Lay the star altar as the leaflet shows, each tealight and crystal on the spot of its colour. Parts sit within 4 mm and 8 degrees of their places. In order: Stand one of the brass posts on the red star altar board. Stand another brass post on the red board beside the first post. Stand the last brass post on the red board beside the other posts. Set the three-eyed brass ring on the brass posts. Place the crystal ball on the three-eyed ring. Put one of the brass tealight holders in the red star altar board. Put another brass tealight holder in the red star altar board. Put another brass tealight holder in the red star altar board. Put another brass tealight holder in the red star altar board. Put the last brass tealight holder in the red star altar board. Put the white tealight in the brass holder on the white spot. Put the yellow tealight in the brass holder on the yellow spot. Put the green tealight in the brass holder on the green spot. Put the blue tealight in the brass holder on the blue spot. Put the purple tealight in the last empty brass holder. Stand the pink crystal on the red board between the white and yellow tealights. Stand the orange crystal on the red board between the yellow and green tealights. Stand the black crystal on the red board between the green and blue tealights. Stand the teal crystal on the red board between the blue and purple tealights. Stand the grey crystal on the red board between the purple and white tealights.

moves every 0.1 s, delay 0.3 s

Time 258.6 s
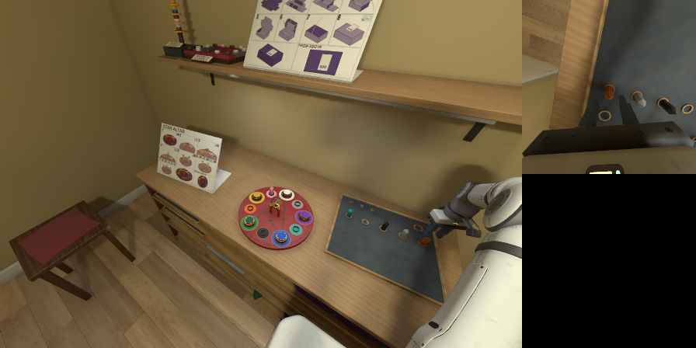C540 R672666349500600500401500515035e613559295

hold
R499503500
R499507500
R499514500
R500519500
R500521500
R501518500
R500513500
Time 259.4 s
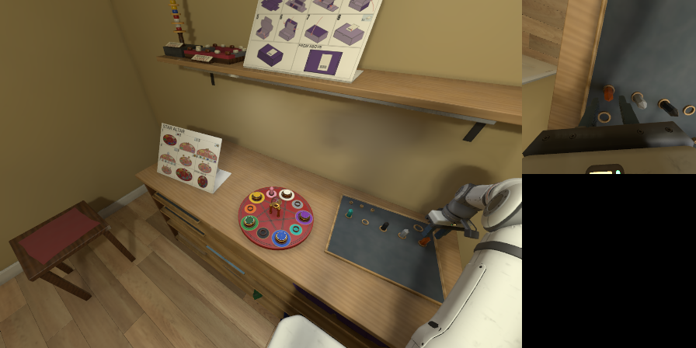C540 R672668349500600500401500515035e614560295

R500508500
R500504500
hold
hold
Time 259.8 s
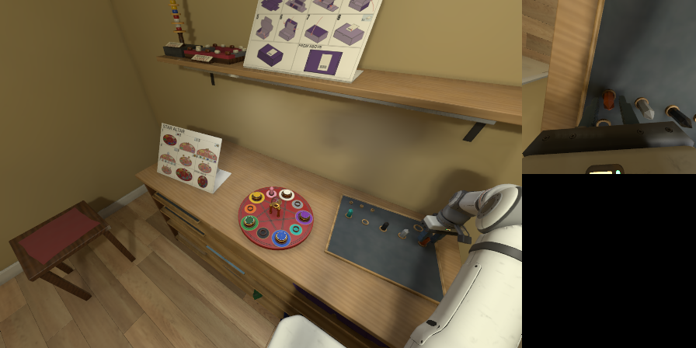C540 R672676349500600500401500515035e615564297

hold
R500499499501500500464
hold
hold
R500500500
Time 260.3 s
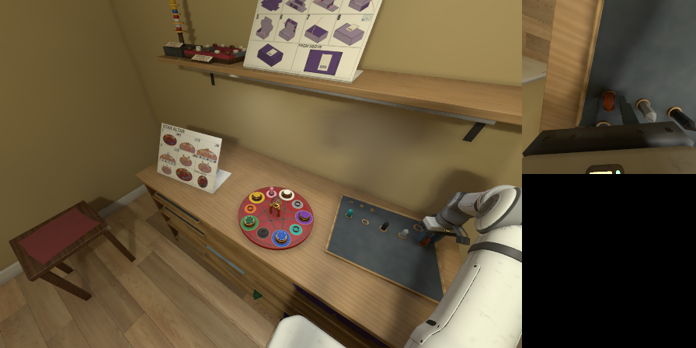C540 R672677349500600500401500515035e616565297

hold
hold
hold
hold
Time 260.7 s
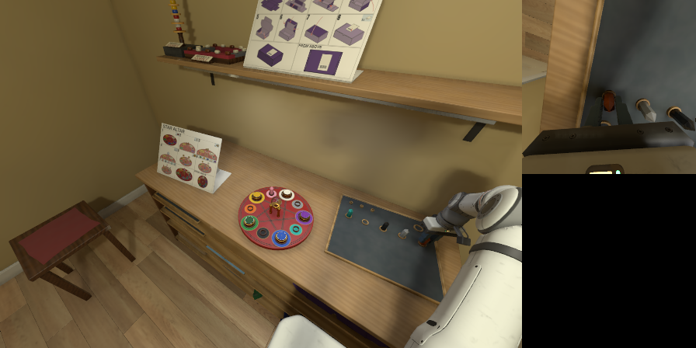C540 R672677349500600501401500515018e616565297

R499498500
R499494500
R499486500
R498477500
R492468502
R484462504
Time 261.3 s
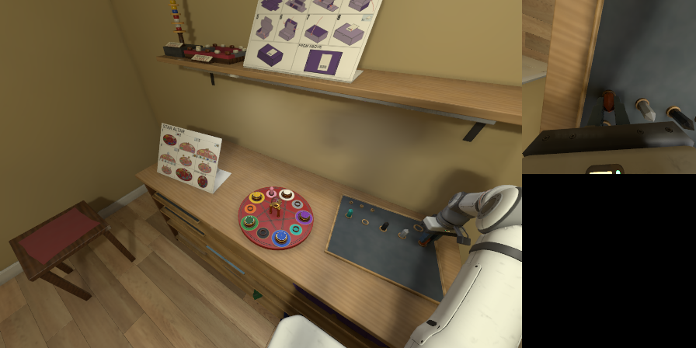C540 R672676349500600500401500515016e615564297

R473459506
R464459508
R456463510499501500500
R452467512
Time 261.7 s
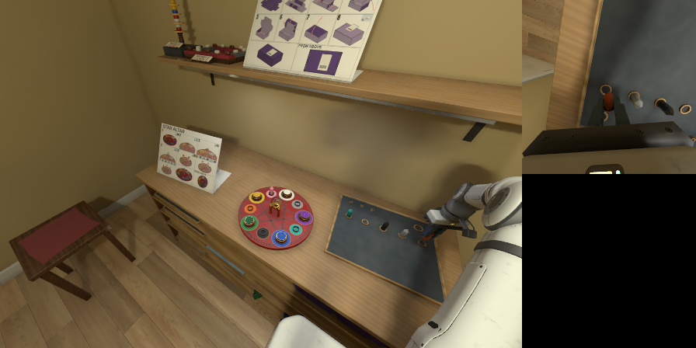C540 R669665350500600501401500515016e611557294

R449472512500502500500
R448476512500502501500
R446479513500503501500
R445482514500503501500
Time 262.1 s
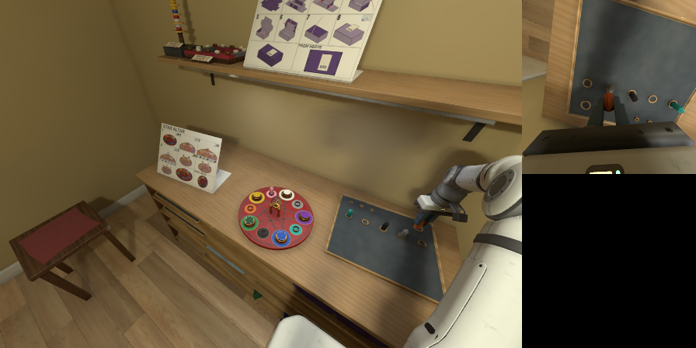C540 R653650354501600500401501516016e599545292

R444484514500503501500
R444486513500503501500
R444489514500504501500
R443491514500504500500
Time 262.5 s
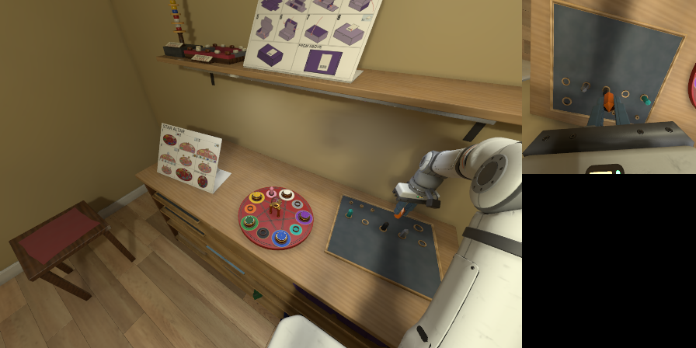C540 R631641359500600500402500520016e586537290

R443492514500505500500
R442494513500505501500
R443495514500505501500
R443497514500504501500
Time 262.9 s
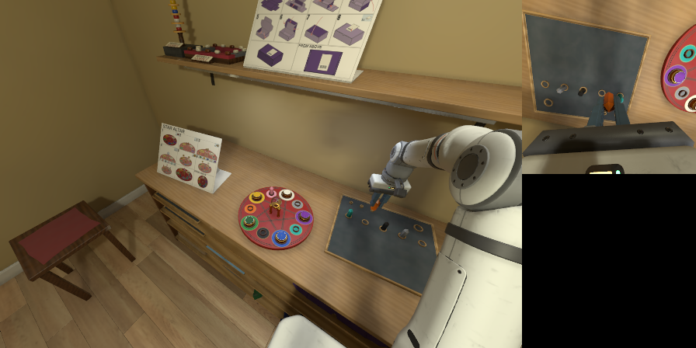C540 R609636365500600500403500525016e575533290

R442498514500504501500
R442500514500505501500
R443500514501505500500
R443500514501505500500
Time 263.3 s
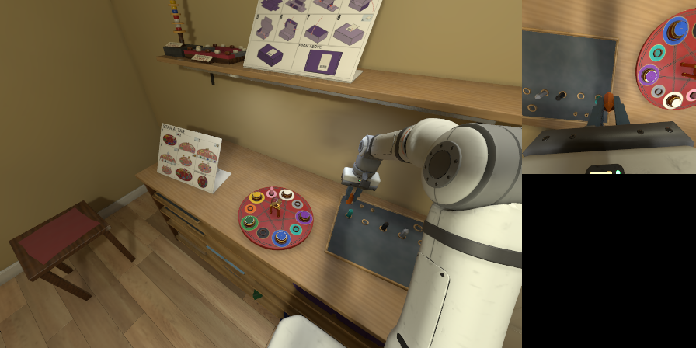C540 R586634371500600500405500531016e566531291

R443499514500505501500
R442499514500505501500
R442501514500504501500
R442502514500504501500
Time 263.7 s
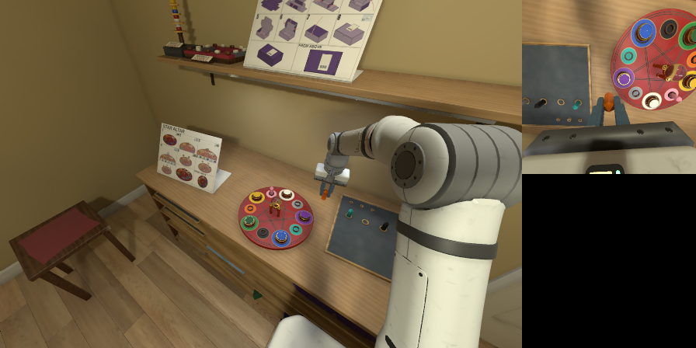C540 R563634376501600500407500538016e556532293

R443504514500504501500
R444507514500503500500
R444512514500503500500
R445516514
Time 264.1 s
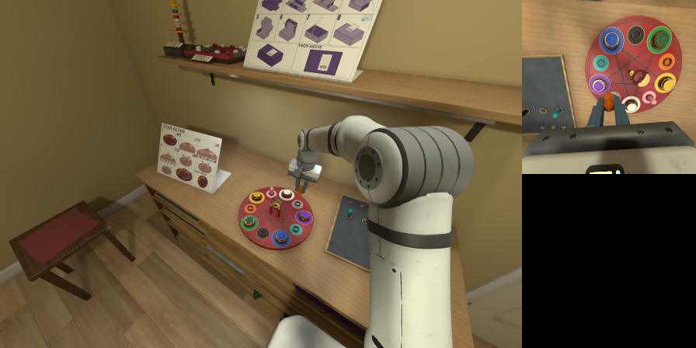C540 R540635382500600500410500543016e547535298

R447521513500502501500
R449525512501502501500
R452531511
R457537511
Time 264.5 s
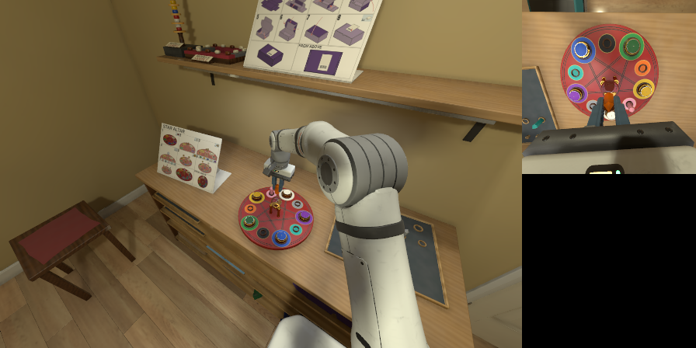C540 R517639388500600499412501547016e536542305

R465540510
R474540507
R483536504
R491531502500501500500
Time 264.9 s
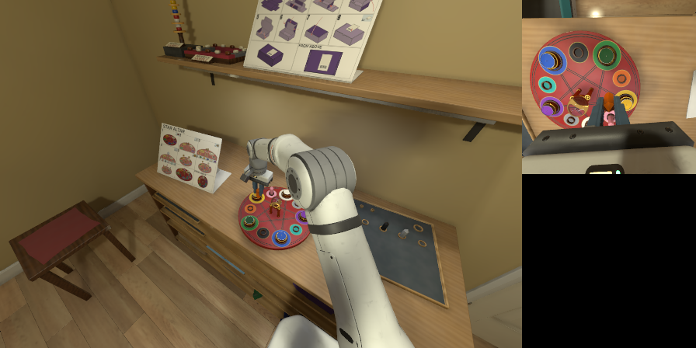C540 R498651392500600500413500549016e526553312

R496524501
R499516500
R500509500
hold
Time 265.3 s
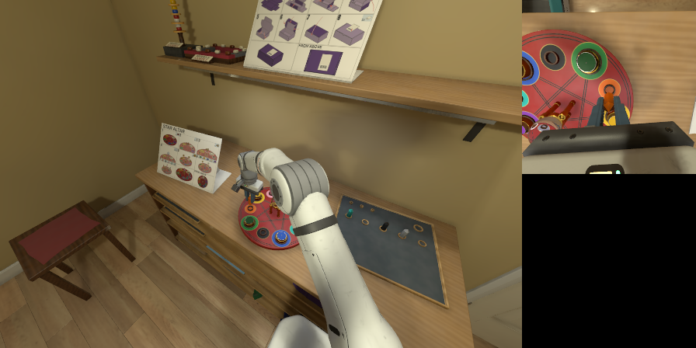C540 R490666394500600500413500549016e520564317

hold
hold
hold
R500500500
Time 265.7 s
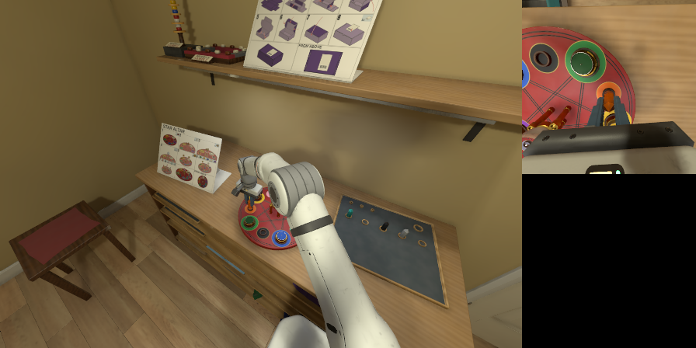C540 R490671394500600500413500549016e520566319

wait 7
R500501500
R500503500
R501505500
R501506500
R500506500
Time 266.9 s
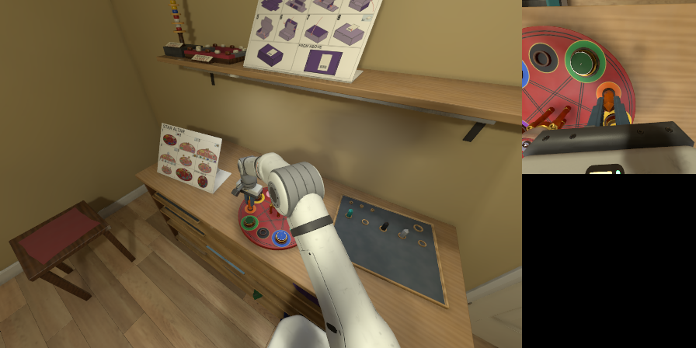C540 R490671394500600500413500549016e520566319

R500506500
R500506500
hold
hold
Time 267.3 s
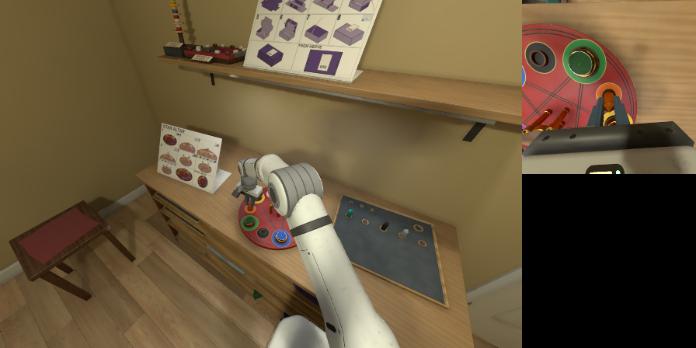C540 R490674395500600500413500549016e519567319

R500502499500500500519
hold
hold
hold
hold
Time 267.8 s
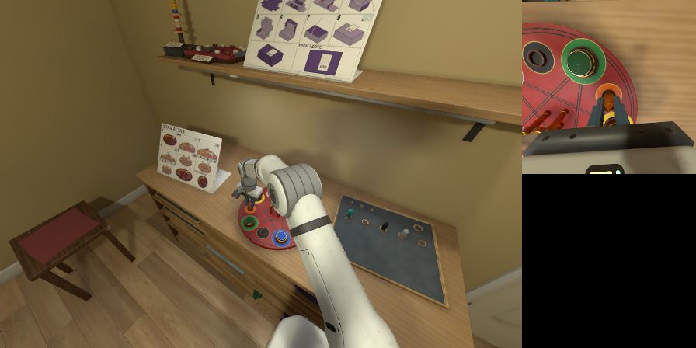C540 R490674395500600500413500549016e519568320

hold
R500498501
R500494500
R500486500
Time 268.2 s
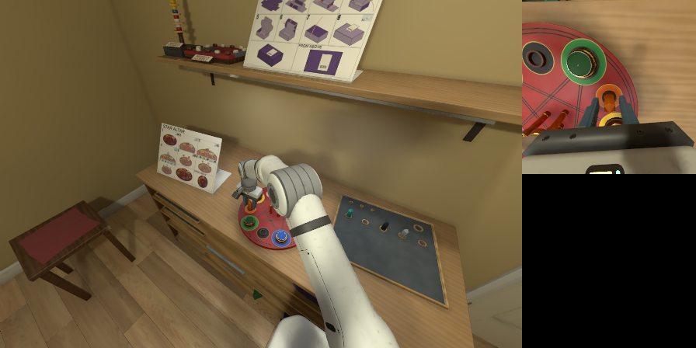C540 R490675394500600500413500549035e519568320

R500477499
R503467499
R510458498
R520454496
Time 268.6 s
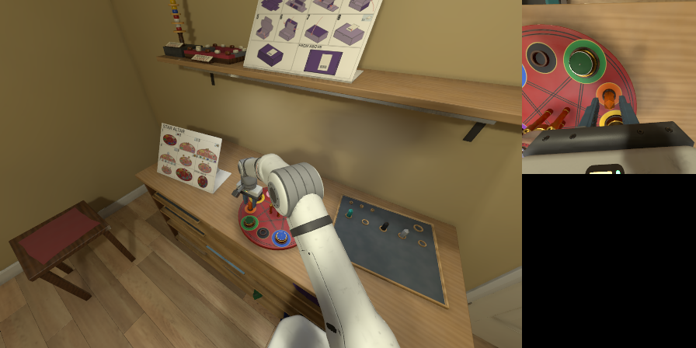C540 R490672394500600500413500549035e519567319

R532455494
R542461492500501500500
R550467491
R554475490499502500500
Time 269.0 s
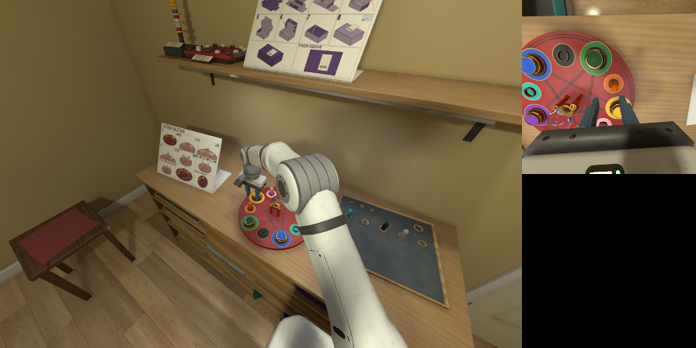C540 R495655393500600500413500549035e523558314

R557481489499503500500
R558487489500504500500
R559492489500504499500
R560496489500504499500
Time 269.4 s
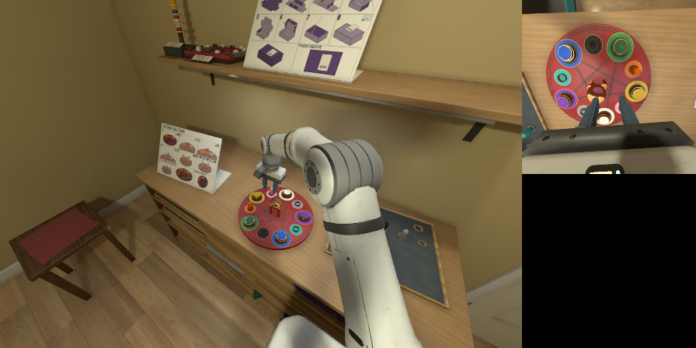C540 R515643390499600500414499551035e534546308

R560499490500505499500
R560499489500505500500
R560500489500505499500
R560500489500505499500
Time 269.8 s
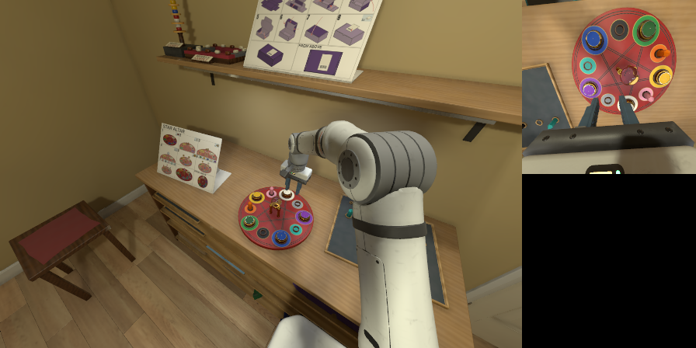C540 R539640385499600500417499556035e545539302

R560500489499506499500
R560501489499506500500
R560502489500505500500
R560504489500505499500
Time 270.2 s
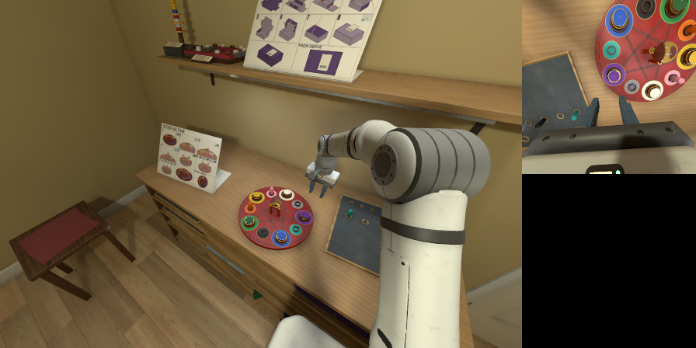C540 R563640381500600500421499562035e555536299

R559505489500505499500
R559507490500505499500
R559509490500505500500
R559511489500504499500
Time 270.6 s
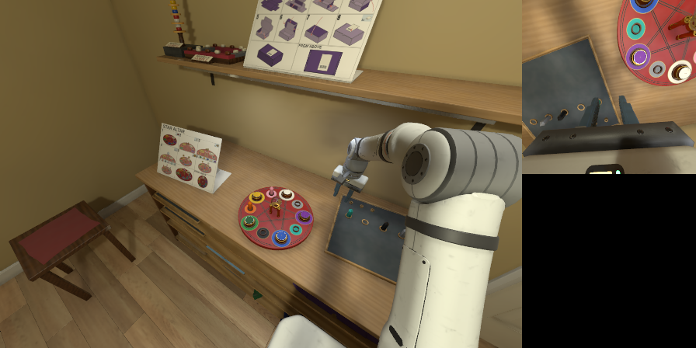C540 R587641377500600500426500568035e566536298

R558513489500503499500
R557516489500503499500
R556520490
R552524491500502500500
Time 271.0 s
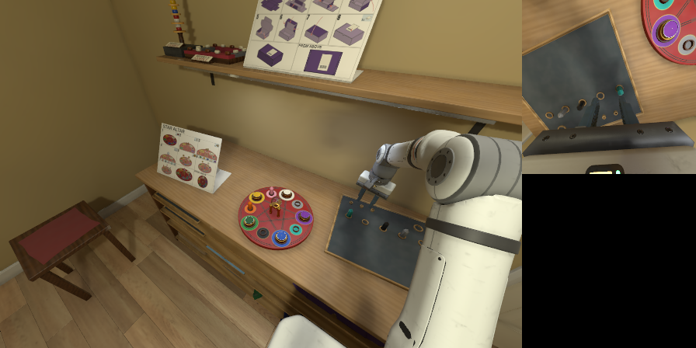C540 R610645372500600500431500572035e577539298

R544527493
R533528494
R520528496
R510523498
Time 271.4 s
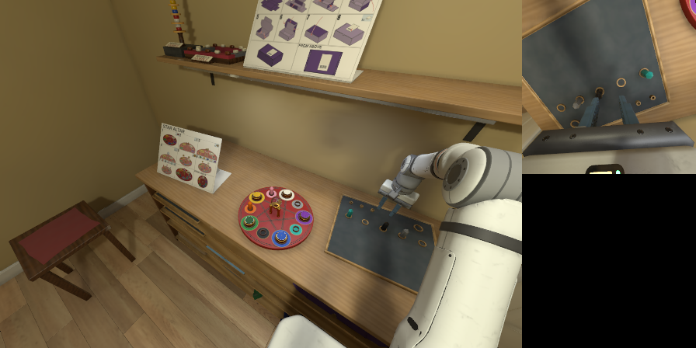C540 R632653368499600500433500574035e589545299

R503517500
R500510500
hold
R499501500
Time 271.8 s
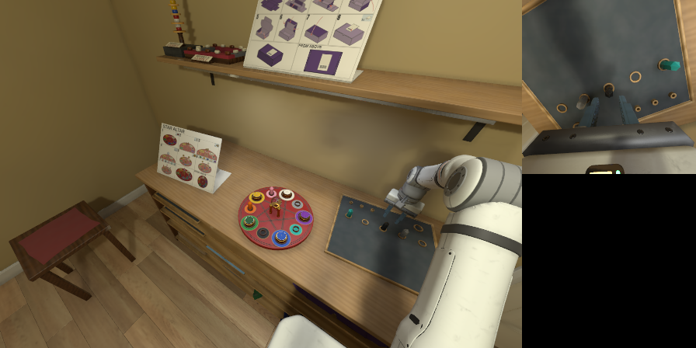C540 R639664367500600500433500574035e596552302

hold
R500500500
hold
hold
hold
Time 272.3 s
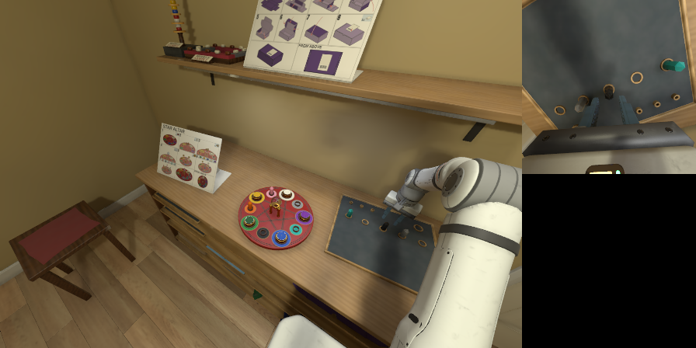C540 R639666367500600500433500574035e596553303

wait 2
R500503500
R500507500
R500514500
R500519500
R500521500
R500519500
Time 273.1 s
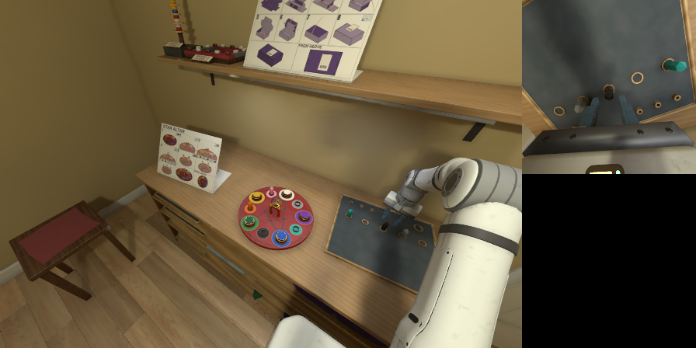C540 R640667367500600500433500574035e597554304

R500513500
R500508500
R500503500
hold
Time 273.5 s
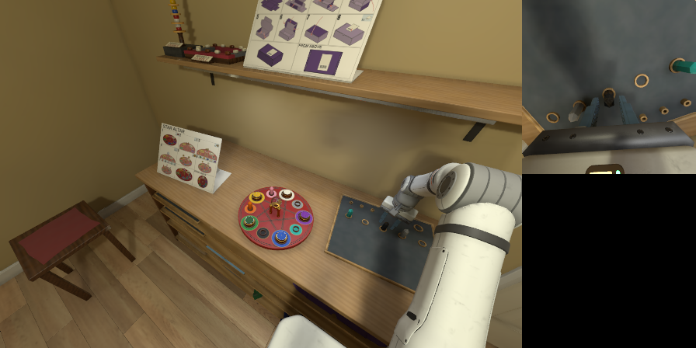C540 R640675367500600500433500574035e598558306

hold
hold
R500500500500500500464
hold
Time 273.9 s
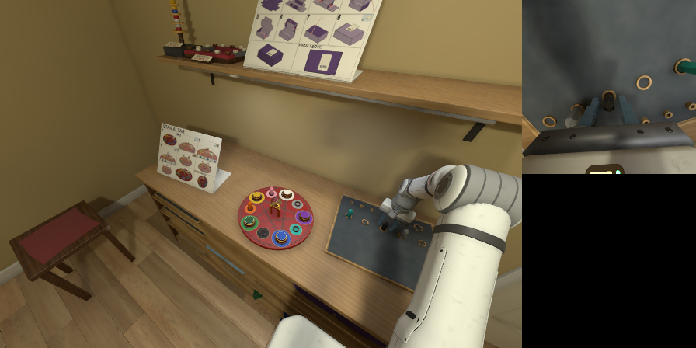C540 R639677367500600500433500574035e599559307

hold
hold
hold
hold
R500497500
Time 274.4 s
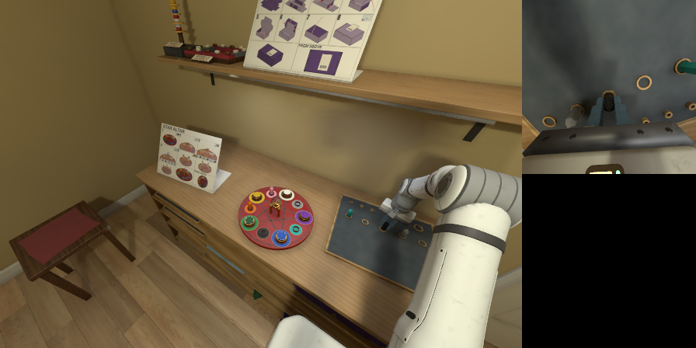C540 R639677367500600500433500574017e599559307

R500493500
R497486500
R492479499
R480474498
R466474498
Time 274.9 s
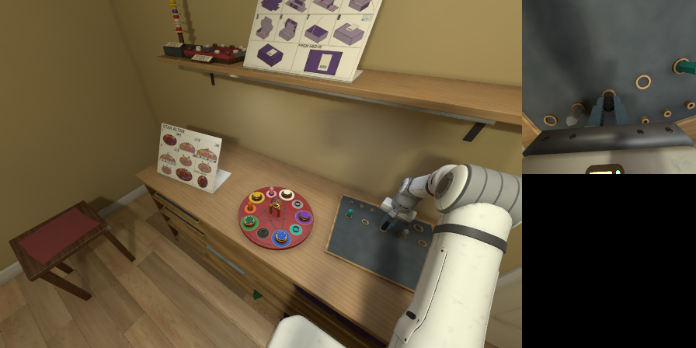C540 R639675367500600500433500574016e598559306

R453477498500499500500
R445481497500498500500
R441485497500497500500
R440488497500496501500
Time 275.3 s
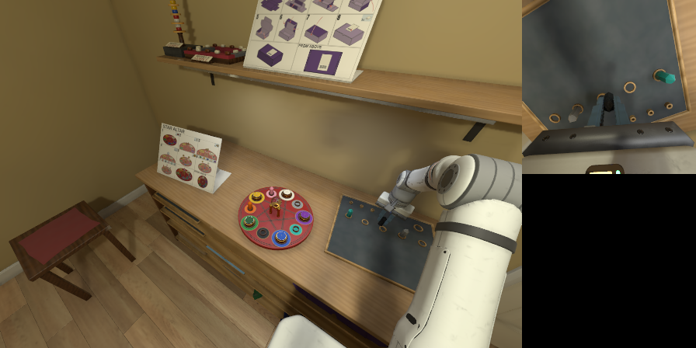C540 R630666367500600500433500574016e593551303

R440491497499495501500
R440493497500495501500
R439495497500495500500
R438496497500494500500
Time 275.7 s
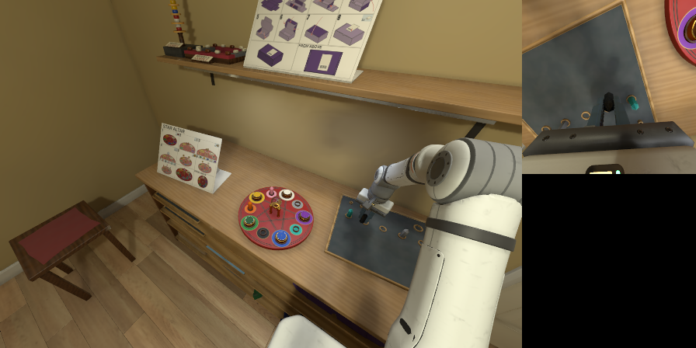C540 R607660365500600500430500571016e580541300

R439497497500493501500
R439498497500493501500
R439499497500494501500
R438501497500494500500
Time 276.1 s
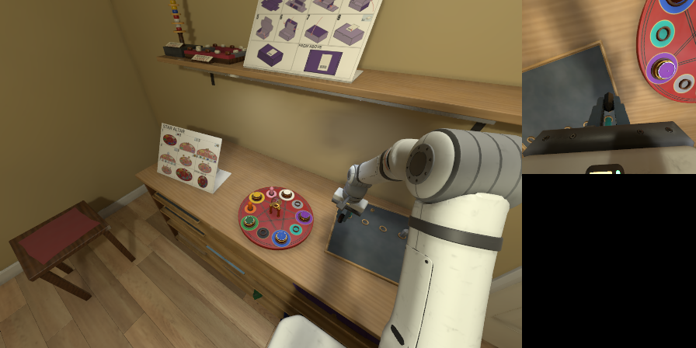C540 R582658364501600500424500565016e568536297

R439502497500494501500
R439503497500494501500
R439504497500495501500
R439505497500495500500
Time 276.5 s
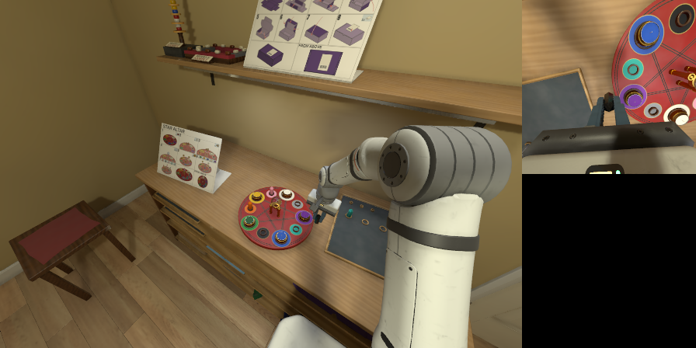C540 R558658363501600500419500558016e556534296

R439506498500495501500
R440508498500496501500
R443510498
R449512497500498500500
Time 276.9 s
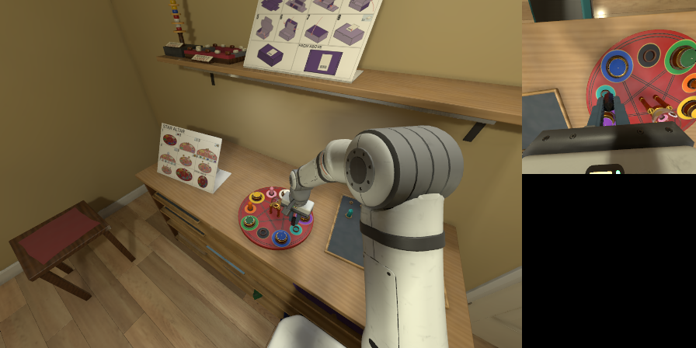C540 R533660362501600500415500552016e544534296

R459514498
R470516498
R482516499500500501500
R492513500
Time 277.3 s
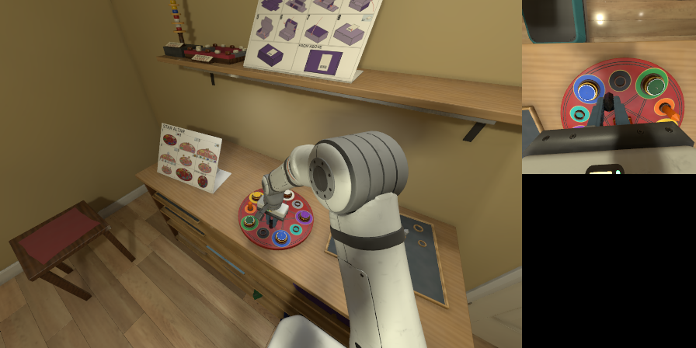C540 R512664361501600500413500549016e533538298

R498508500
R500503500
R501501500
hold
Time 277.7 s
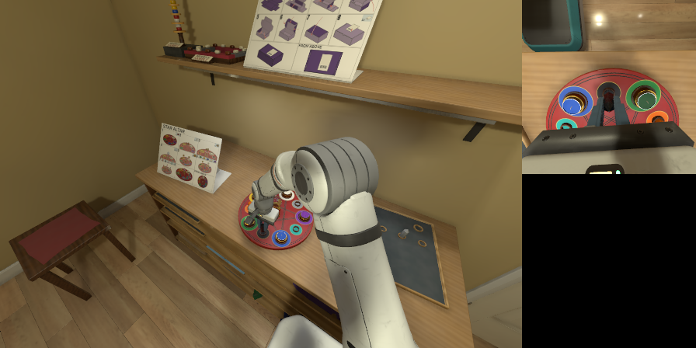C540 R505670361500600500413500549016e527542301

hold
hold
hold
hold
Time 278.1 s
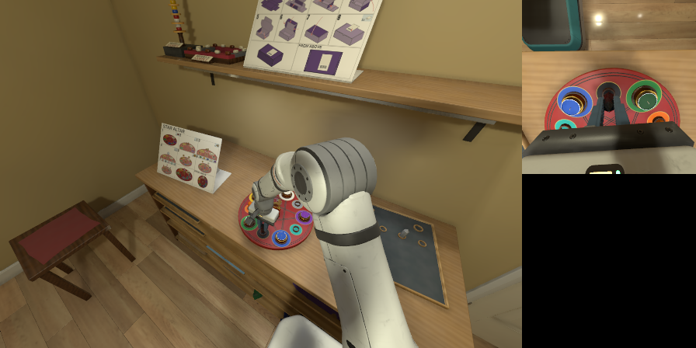C540 R505671361500600500413500549016e527542302

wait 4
R500501499
R500503499
R500505500
R500506500
R500506500
R500506500
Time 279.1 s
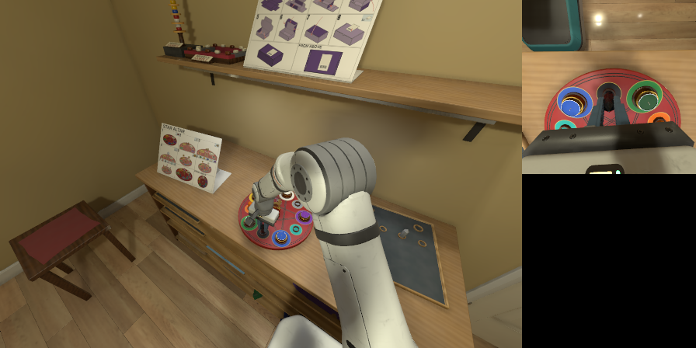C540 R505671361500600500413500549016e527543302

R500506500
hold
hold
R500501500500500500519
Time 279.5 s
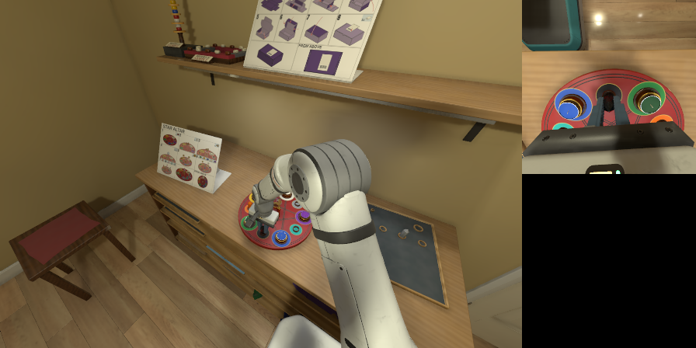C540 R505674361500600500413500549016e527544303

hold
hold
hold
hold
hold
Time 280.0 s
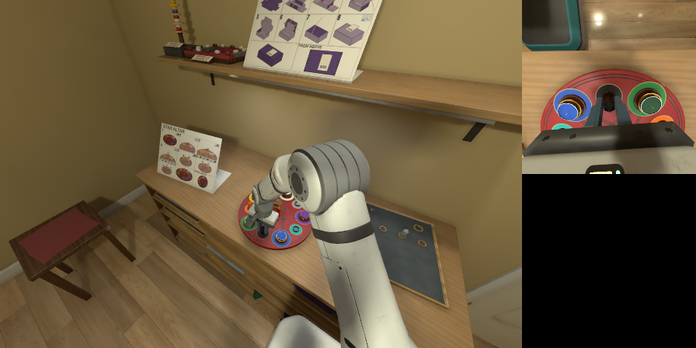C540 R505675361500600500413500549025e527544304

hold
R500496500
R500490500
R500481500
R502473500
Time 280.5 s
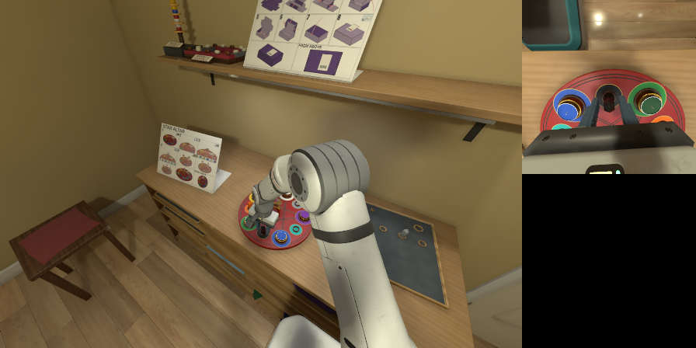C540 R505675361500600500413500549035e527544304

R514469502
R529470506
R544478510
R553485513
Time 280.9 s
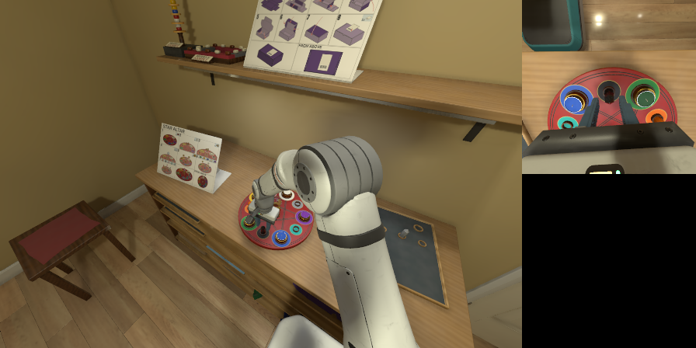C540 R506666361500600501413500549035e528541301

R558491514
R559493514
R559495514
R559496514
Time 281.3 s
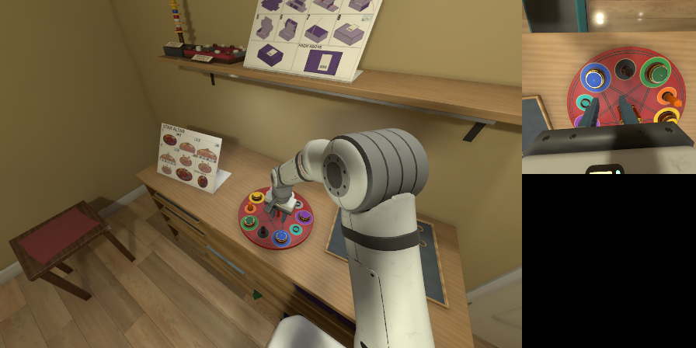C540 R524658365499600500413499549035e537536297

R559498514
R559499514500499499500
R559500514
R559500514
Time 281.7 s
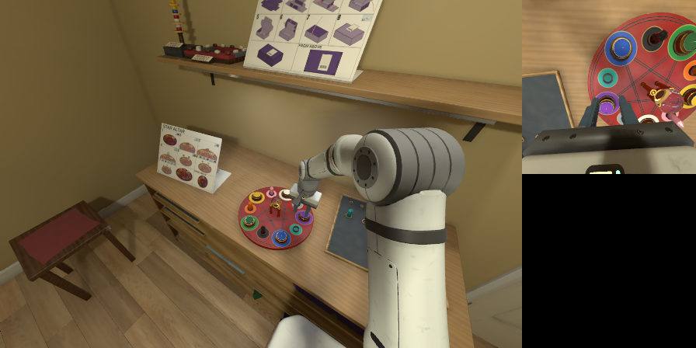C540 R547656371499600500413499549035e549536299

R559502513
R559503514
R559505514
R557506514
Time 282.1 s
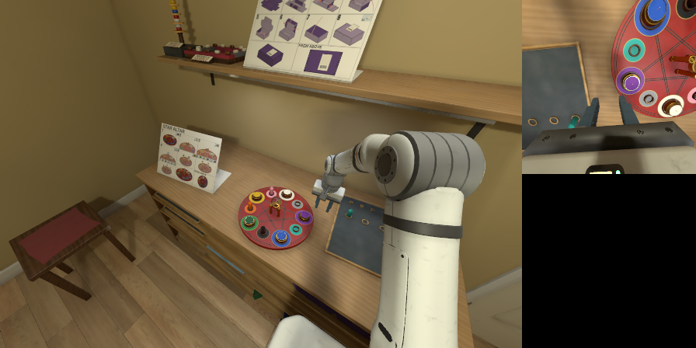C540 R571656376499600500412499548035e560539303

R552508512500500499500
R545509510
R535512508
R524513506
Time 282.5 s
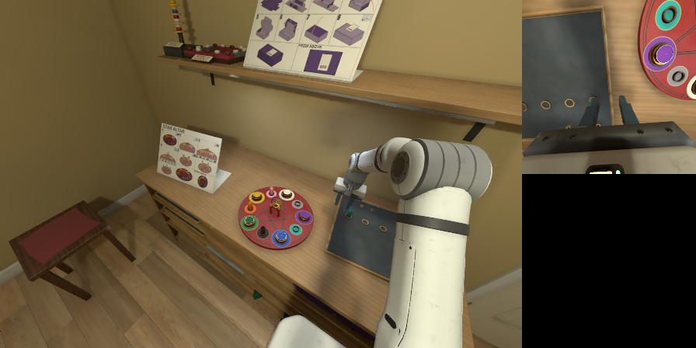C540 R594659382499600500412499548035e571545307

R512513503
R504510501
R500506500
hold
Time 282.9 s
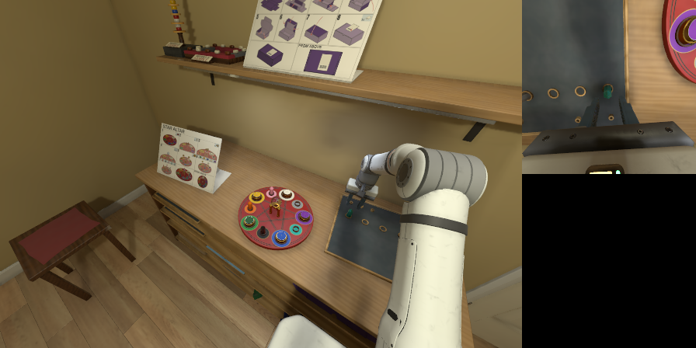C540 R607663385500600500412500548035e579553311

hold
hold
hold
hold
